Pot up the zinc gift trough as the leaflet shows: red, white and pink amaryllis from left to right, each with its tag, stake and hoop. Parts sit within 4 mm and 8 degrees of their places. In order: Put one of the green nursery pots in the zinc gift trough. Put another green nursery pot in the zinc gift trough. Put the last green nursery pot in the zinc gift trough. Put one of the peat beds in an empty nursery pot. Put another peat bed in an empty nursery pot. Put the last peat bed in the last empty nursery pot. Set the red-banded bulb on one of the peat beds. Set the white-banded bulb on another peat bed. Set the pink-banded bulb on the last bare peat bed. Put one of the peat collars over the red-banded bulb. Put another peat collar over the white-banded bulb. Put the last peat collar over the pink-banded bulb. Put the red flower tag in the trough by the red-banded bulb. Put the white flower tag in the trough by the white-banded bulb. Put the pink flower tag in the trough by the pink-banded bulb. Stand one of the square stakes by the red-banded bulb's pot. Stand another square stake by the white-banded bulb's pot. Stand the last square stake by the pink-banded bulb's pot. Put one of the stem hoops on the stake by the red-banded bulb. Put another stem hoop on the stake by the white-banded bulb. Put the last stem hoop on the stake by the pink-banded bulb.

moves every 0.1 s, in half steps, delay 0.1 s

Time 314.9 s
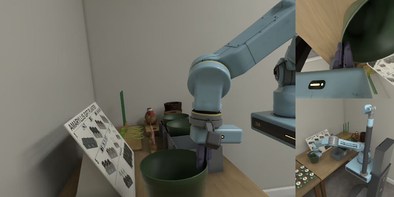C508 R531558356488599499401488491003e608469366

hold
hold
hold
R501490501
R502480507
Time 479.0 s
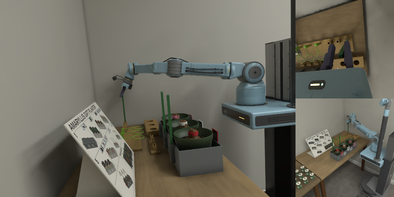C508 R454537583450587494493503600020e543499537

hold
hold
hold
R500498503
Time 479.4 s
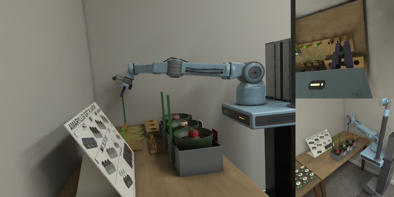C508 R454537583450587494493503600008e543499537

R500488503
R500476503
R499458501e503486511
R499446501e506480514
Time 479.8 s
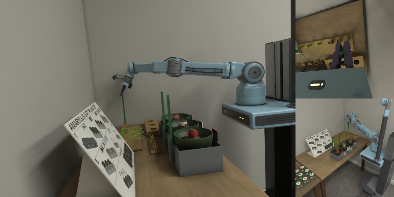C508 R454534584450587493493504600008e544497539

R501454501e504480510
R501466501
hold
hold
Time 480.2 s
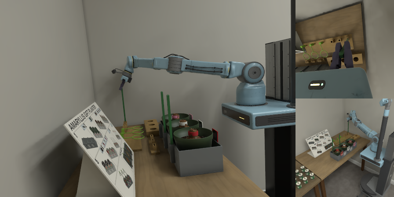C508 R454525584450587494493503600008e545494541

R499500499
hold
hold
R506494494
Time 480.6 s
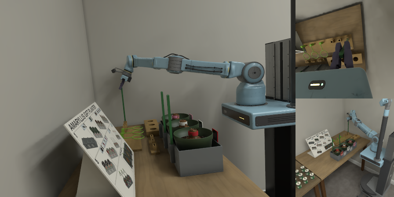C508 R454525584450587494493503600008e545494541

R511488486
R519482471
R532480459
R547480440
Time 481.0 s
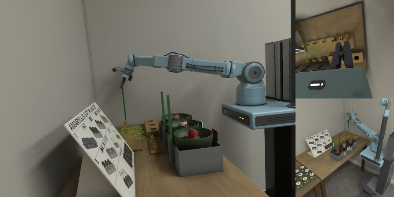C508 R456522581450586494493503600008e545492534

R557482427501498499500e515472378
R561484420
R563484419
R563486421
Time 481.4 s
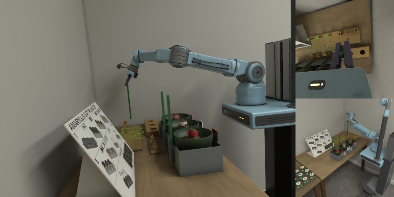C508 R469518564450586494492502600008e549483503

R563488419500500500500e541476398
R563488419e545482402
R563486419501500499500
R561486420
